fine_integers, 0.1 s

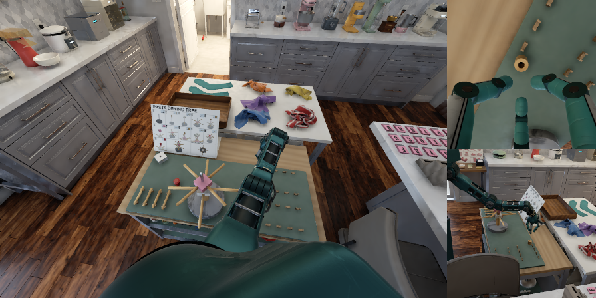R 391 -525 146, 0 0 -100, -72 69 0, 29, tips 0 -23 153, 20 12 153, -20 11 153. Base. Head -35 50. Camera 93 -45 843, 52 -37 -77, -57 -82 0
39113,-52482,14639,-12316,28889,6,2895,0,-2275,15281,1997,1153,15257,-1950,1126,15273,0,0,0,-6117,8746

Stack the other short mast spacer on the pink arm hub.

39114,-52499,12523,-12318,28890,-9,2913,0,-2315,15289,1992,1092,15245,-1962,1090,15277,0,0,2,-6115,8747
